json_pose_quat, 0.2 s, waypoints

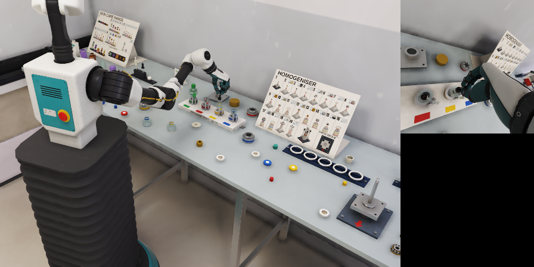R 656 -373 153, 0 0 -100, 57 -82 0, 3, tips 16 36 125, 24 54 125, 6 55 126, -10 41 61, -22 40 55. Base. Camera -993 -837 1017, 79 27 -55, 34 -94 2
{"arm": {"position": [0.656, -0.373, 0.153], "rotation": [0.002, 0.954, 0.299, -0.001], "gripper": 0.003, "thumb": [0.016, 0.036, 0.125], "index": [0.024, 0.054, 0.125], "middle": [0.006, 0.055, 0.126], "ring": [-0.010, 0.041, 0.061], "little": [-0.022, 0.040, 0.055]}, "base": [0.000, 0.000, 0.000]}

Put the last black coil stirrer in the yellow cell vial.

{"arm": {"position": [0.656, -0.375, 0.145], "rotation": [0.001, 0.954, 0.300, -0.001], "gripper": 0.000, "thumb": [0.016, 0.041, 0.123], "index": [0.023, 0.052, 0.124], "middle": [0.006, 0.051, 0.124], "little": [-0.021, 0.040, 0.056]}}
